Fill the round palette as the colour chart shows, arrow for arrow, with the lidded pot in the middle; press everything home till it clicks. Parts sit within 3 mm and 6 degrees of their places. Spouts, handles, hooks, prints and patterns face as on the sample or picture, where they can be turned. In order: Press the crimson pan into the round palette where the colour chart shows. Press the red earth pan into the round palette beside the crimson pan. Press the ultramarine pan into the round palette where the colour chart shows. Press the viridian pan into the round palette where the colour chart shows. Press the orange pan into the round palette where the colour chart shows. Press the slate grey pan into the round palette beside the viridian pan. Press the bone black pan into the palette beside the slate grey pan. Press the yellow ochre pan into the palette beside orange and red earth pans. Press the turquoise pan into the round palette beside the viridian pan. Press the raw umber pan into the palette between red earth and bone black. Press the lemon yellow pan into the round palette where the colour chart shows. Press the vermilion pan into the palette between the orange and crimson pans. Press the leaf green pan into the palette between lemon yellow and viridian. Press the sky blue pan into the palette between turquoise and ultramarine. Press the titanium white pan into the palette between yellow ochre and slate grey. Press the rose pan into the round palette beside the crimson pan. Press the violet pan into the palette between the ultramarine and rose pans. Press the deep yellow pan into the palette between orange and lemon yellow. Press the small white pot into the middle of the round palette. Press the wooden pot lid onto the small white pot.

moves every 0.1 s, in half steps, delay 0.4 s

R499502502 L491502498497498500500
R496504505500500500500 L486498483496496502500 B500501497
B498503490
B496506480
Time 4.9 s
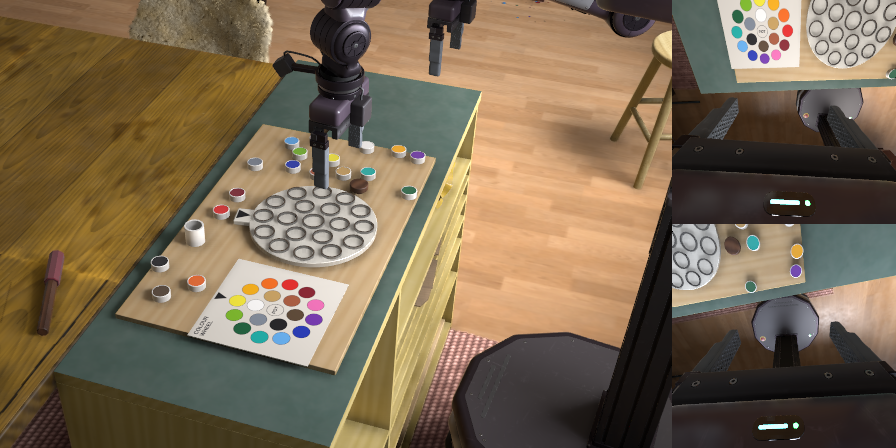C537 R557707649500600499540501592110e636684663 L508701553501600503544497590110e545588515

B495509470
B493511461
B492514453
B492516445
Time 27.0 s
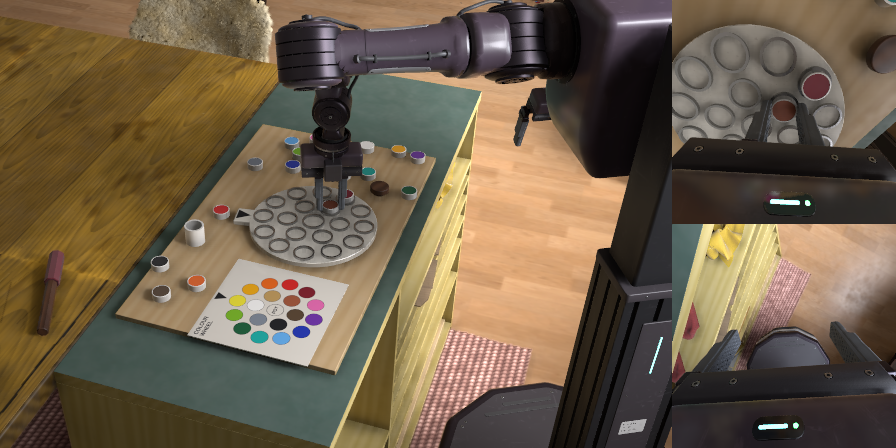C537 R613755658493596526598501520110e687732602 L504766613500600500600500509030e492657555

L496506502
L497504503
hold
L499502502
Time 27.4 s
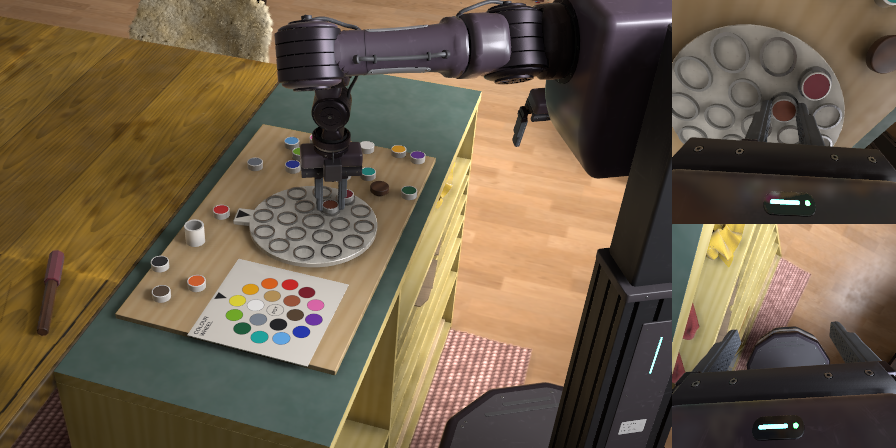C537 R612755658494596526598501520110e686732603 L504766613500600500600500509030e492657555

hold
hold
hold
hold
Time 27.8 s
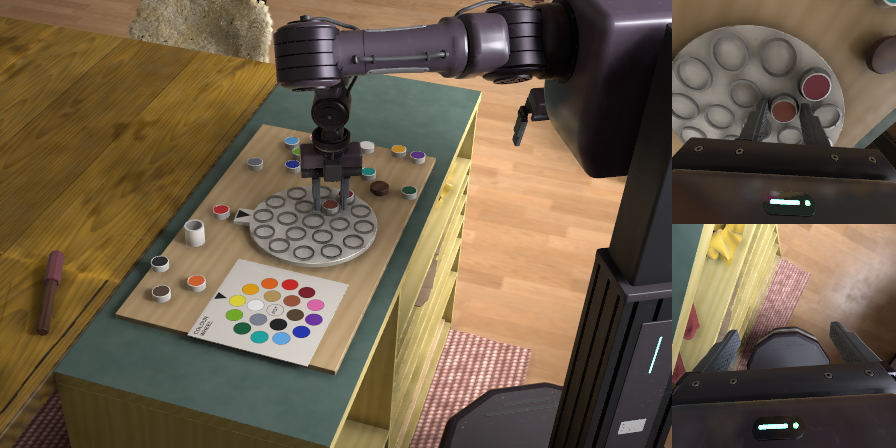C537 R612755658494596526598501520110e687732603 L504766613500600500600500509039e492657555

L496490502
L495476506500500500503
L488476521
L481482539
L470492561
L462500577
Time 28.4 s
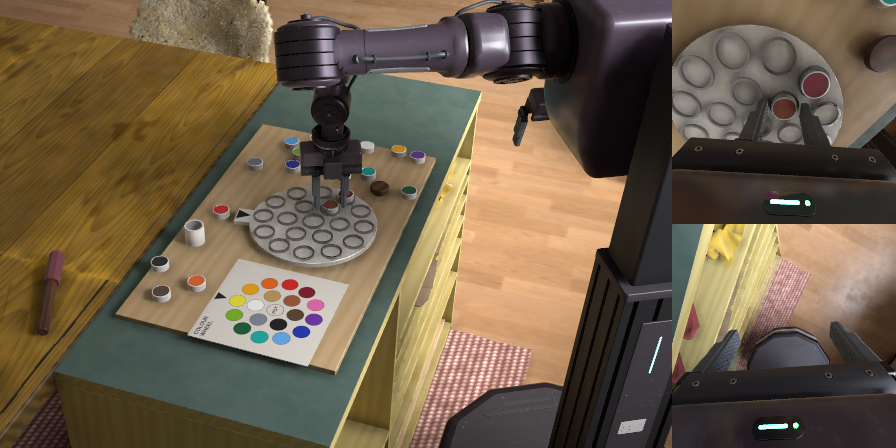C537 R612755658494596526598501520110e687732602 L504763613500600500600500509039e493656554

L459508583
L459512583
L459514583e501520558
L459518580e505518559
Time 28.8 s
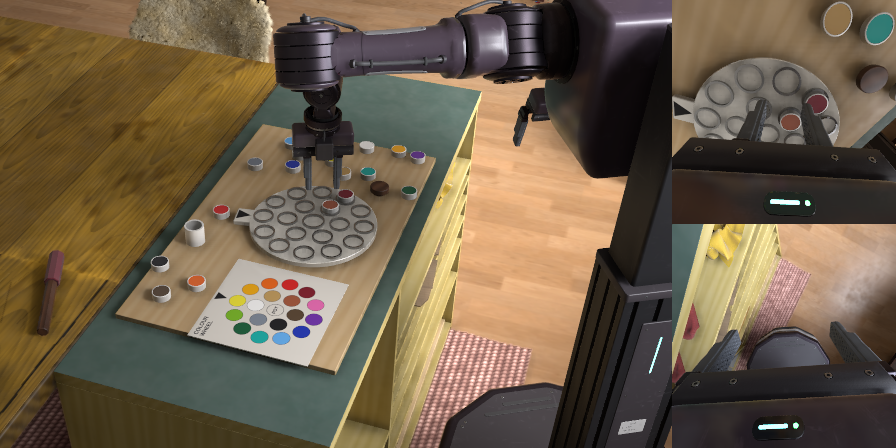C537 R612755658494596526598501520110e687732602 L499760623500600500600500509042e492659558

L464518571e507516550
L472520552
L478512539
L486510523
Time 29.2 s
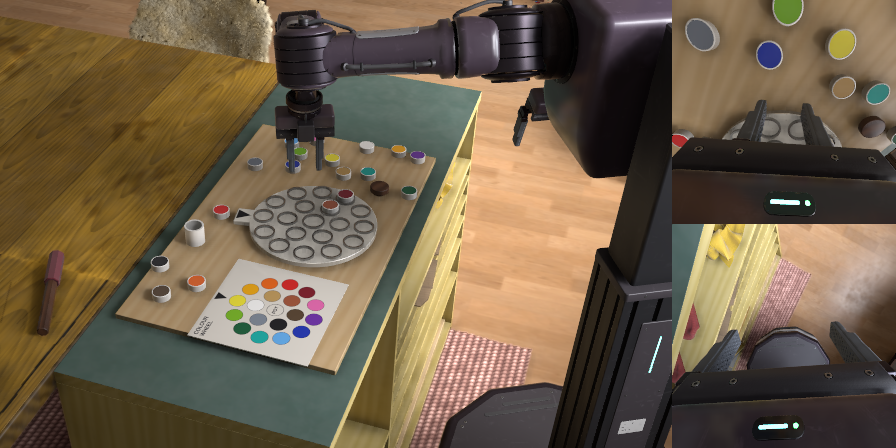C537 R612755658494596526598501520110e687732602 L489762643501600500600499509042e492668577

L493506512
hold
hold
hold
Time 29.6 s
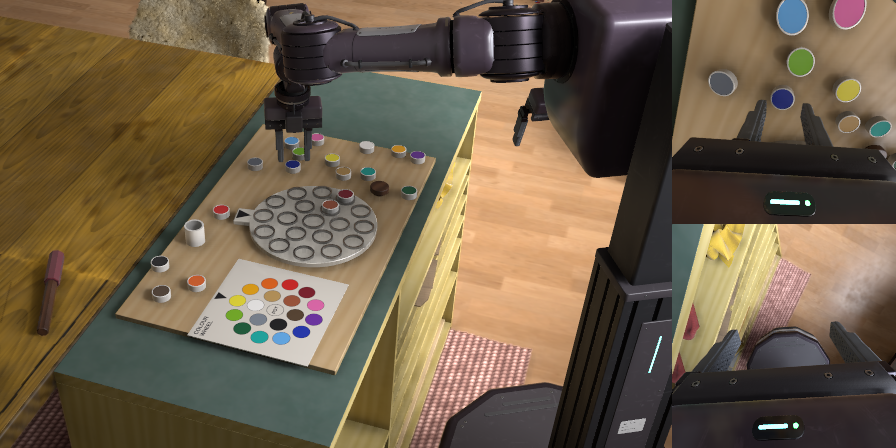C537 R612755658494596526598501520110e687732602 L485764652500600500600500509042e494671586

L495518503
L495530503
L497528503
L497522503500500500482
L497516503
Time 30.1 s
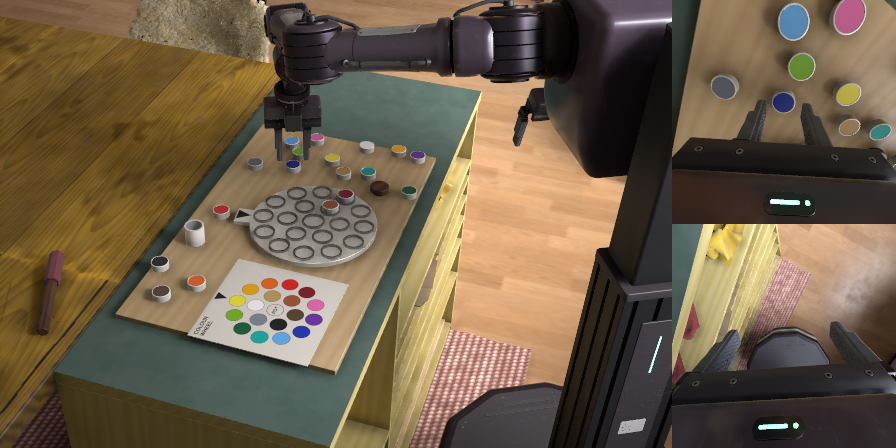C537 R612755658494596526598501520110e687732602 L485764652500600500600500509042e494672587

L497510503
hold
hold
hold
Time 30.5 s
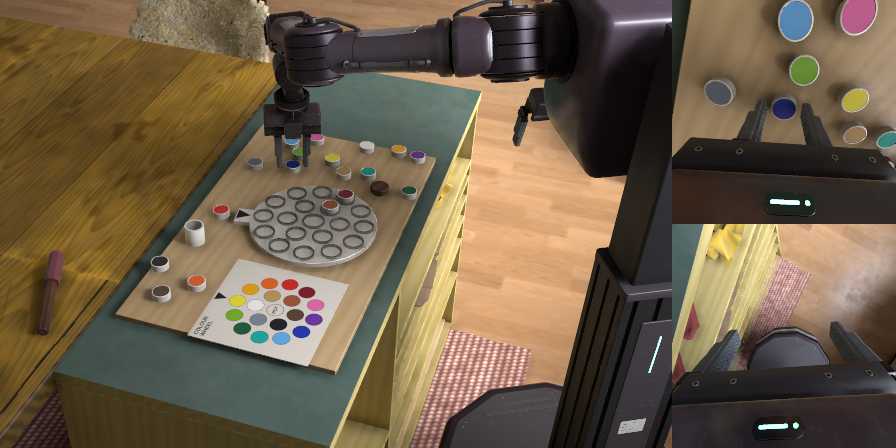C537 R612755658494596526598501520110e687732602 L485768652500600500600500509042e494673588

hold
L496492502500500500490
L498480499
L506476484
L514478462
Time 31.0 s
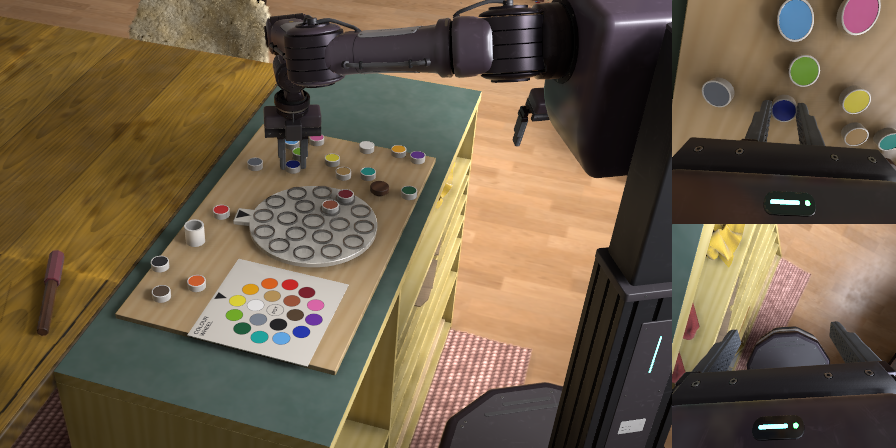C537 R612755658494596526598501520110e687732602 L485769652500600500600500509030e494673588

L525482435
L534486419
L539490413
L539494413
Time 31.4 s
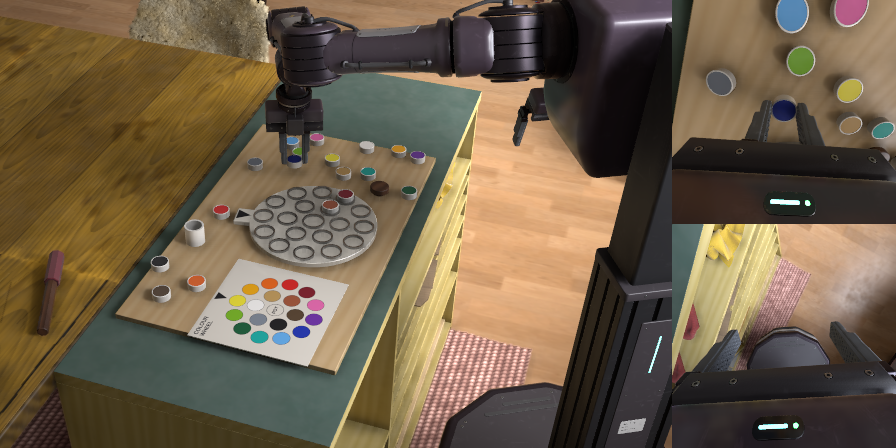C537 R612755658494596526598501520110e687732602 L487763648499600500600501509030e493670581

L539498413
L539500413
L539502413
L537506411
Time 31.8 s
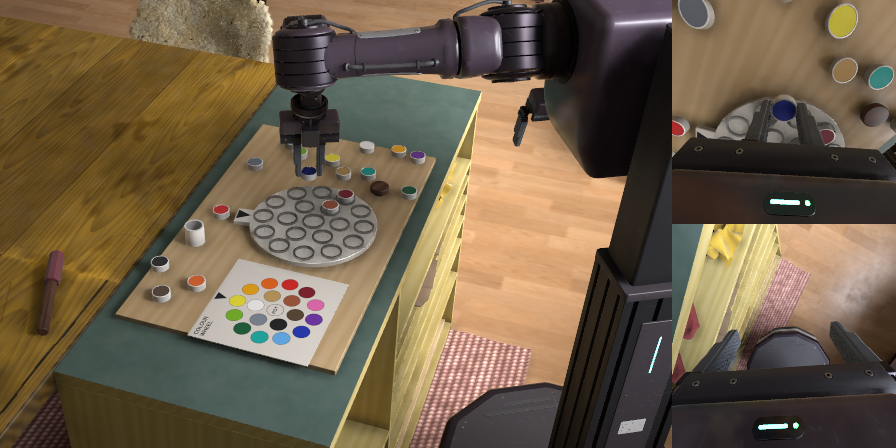C537 R612755658494596526598501520110e687732602 L496760628499600500600501509030e491662564

L537508411e526450428
L538510414e529454433
L532514428e528458445
L525516442
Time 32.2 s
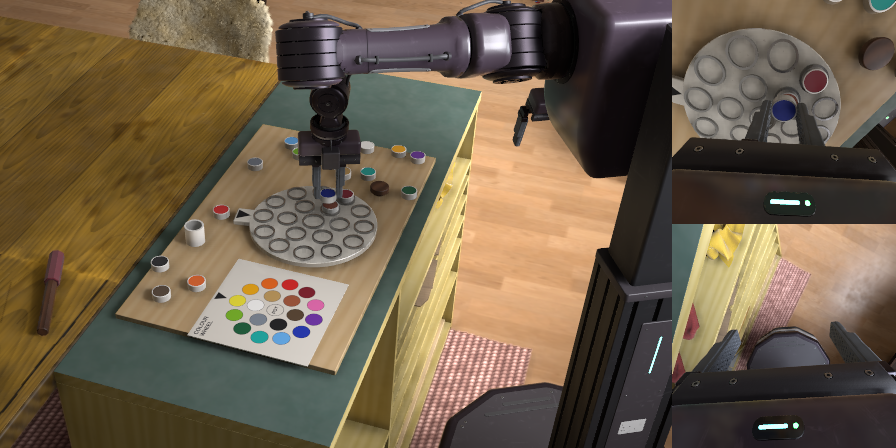C537 R612755658494596526598501520110e687732602 L504760611499600500600501509030e493655552

L515516463
L507514480
L501510490
hold
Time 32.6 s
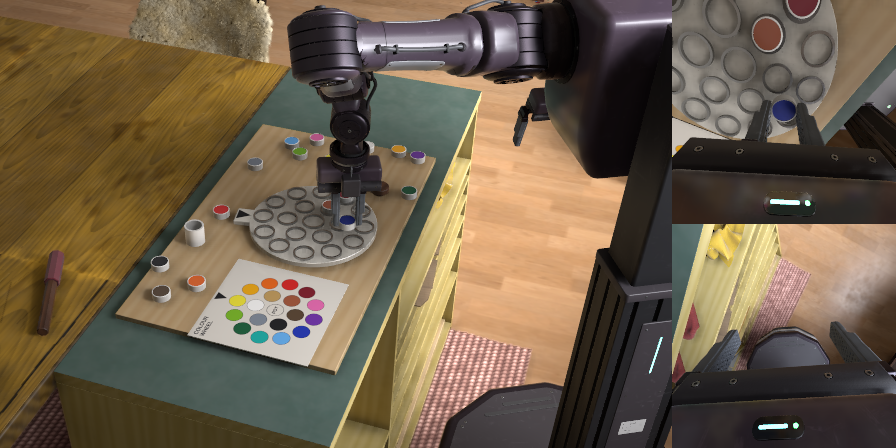C537 R612755658494596526598501520110e687732602 L513761593500600500600500509030e498646541

hold
hold
L497508503
L499514502
